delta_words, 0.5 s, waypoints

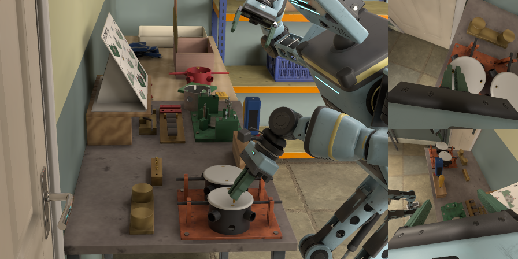R 192 460 2009, -31 64 -70, -92 -40 4, 110. L 111 692 1351, -56 82 -13, -21 1 98, 8. Camera 1630, 1 37 93, 100 -2 0

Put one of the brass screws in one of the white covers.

R right 0 L left 3 down 9 near 1 tipaway 0 close 7
